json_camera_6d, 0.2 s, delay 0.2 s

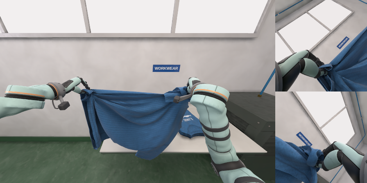R 251 -8 451, 25 36 90, 22 -93 30, 0, tips 10 29 105, 18 41 105, 3 42 107. L -243 -8 447, 22 35 91, -20 93 -31, 0, tips 12 -29 105, 18 -41 105, 4 -42 107. Base. Head 0 22. Camera 725, 0 -91 -40
{"right": {"position": [0.251, -0.008, 0.451], "rotation": [-0.944, -0.125, 0.306, 0.221, -0.926, 0.305], "gripper": 0.000, "thumb": [0.010, 0.029, 0.105], "index": [0.018, 0.041, 0.105], "middle": [0.003, 0.042, 0.107]}, "left": {"position": [-0.243, -0.008, 0.447], "rotation": [0.954, 0.115, -0.278, -0.202, 0.930, -0.308], "gripper": 0.000, "thumb": [0.012, -0.029, 0.105], "index": [0.018, -0.041, 0.105], "middle": [0.004, -0.042, 0.107]}, "base": [0.000, 0.000, 0.000], "head": [-0.002, 0.385]}

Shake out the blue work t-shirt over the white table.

{"right": {"position": [0.251, 0.072, 0.482], "rotation": [-0.969, -0.097, 0.229, 0.189, -0.886, 0.424], "gripper": 0.000, "thumb": [0.020, 0.072, 0.077], "index": [0.013, 0.012, 0.085], "middle": [0.006, 0.023, 0.094]}, "left": {"position": [-0.244, 0.072, 0.478], "rotation": [0.968, 0.101, -0.230, -0.192, 0.888, -0.418], "gripper": 0.000, "thumb": [0.020, -0.074, 0.075], "index": [0.013, -0.013, 0.086], "middle": [0.005, -0.024, 0.095]}, "base": [0.000, 0.000, 0.000], "head": [-0.003, 0.387]}
